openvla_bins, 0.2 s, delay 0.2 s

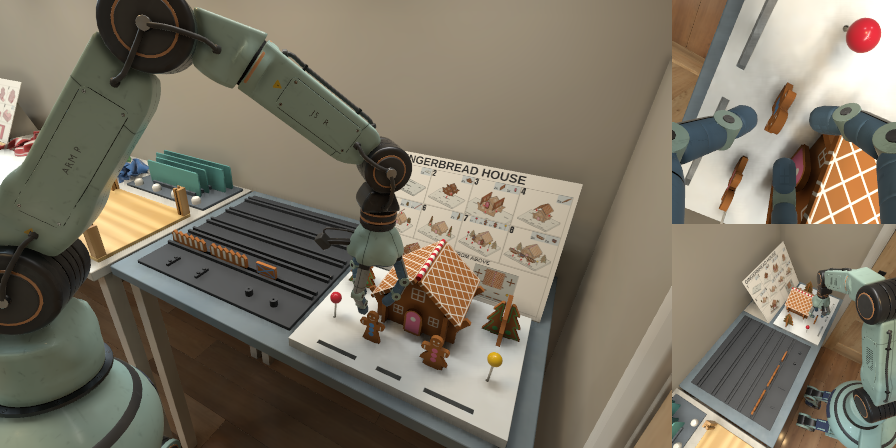R 64 135 696, -3 90 43, 51 -36 78, 41, tips 0 -29 146, 24 14 146, -24 14 146. Base. Camera 573, 1 -87 -49

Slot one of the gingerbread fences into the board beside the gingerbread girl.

97 118 143 129 128 127 76 128 128 128 128 128 128 128 128 128 128 128 128
